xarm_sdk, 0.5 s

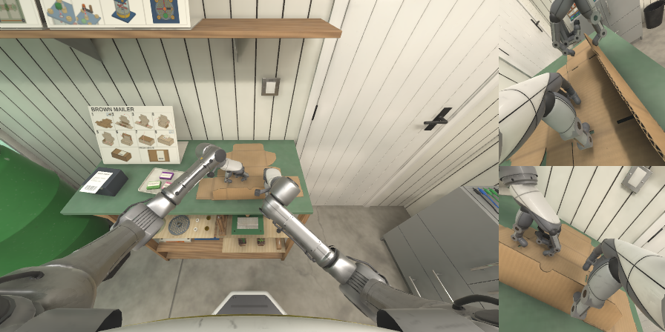R 590 -71 55, 20 14 -97, 98 1 20, 31, tips 14 17 123, 16 81 124, 6 47 80, -11 44 71. L 647 64 7, 1 0 -100, -18 98 0, 26, tips 15 -22 122, 17 -80 123, 6 -47 80, -11 -44 71. Base. Head 0 48. Camera 128 0 696, 67 0 -74, 0 -100 0
right.set_servo_cartesian([590.0, -71.5, 55.0, 168.1, -7.8, 92.3])
right.set_gripper_position(257)
right.move_thumb(14.1, 16.6, 122.7)
right.move_index(16.5, 80.7, 123.8)
right.move_middle(6.4, 47.5, 80.2)
right.move_ring(-10.7, 43.7, 71.4)
left.set_servo_cartesian([646.7, 64.4, 6.6, -179.7, 0.4, -169.9])
left.set_gripper_position(213)
left.move_thumb(14.9, -21.7, 122.3)
left.move_index(16.6, -80.5, 123.3)
left.move_middle(6.4, -47.3, 80.2)
left.move_ring(-11.1, -43.7, 71.4)
base.move(0.0, 0.0, 0.0)
head.move(0.0, 47.9)

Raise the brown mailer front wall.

right.set_servo_cartesian([619.0, -71.1, 42.8, 168.0, -7.8, 92.2])
right.set_gripper_position(108)
right.move_thumb(15.6, 27.7, 121.3)
right.move_index(16.7, 81.1, 122.9)
right.move_middle(6.3, 47.3, 80.5)
right.move_ring(-10.7, 43.7, 71.3)
left.set_servo_cartesian([645.5, 66.4, -8.4, -181.0, 0.0, -169.9])
left.set_gripper_position(301)
left.move_thumb(13.9, -17.7, 123.2)
left.move_index(14.7, -93.0, 127.4)
left.move_middle(6.4, -47.3, 80.1)
left.move_ring(-11.1, -43.7, 71.3)
base.move(0.1, 0.0, 0.0)
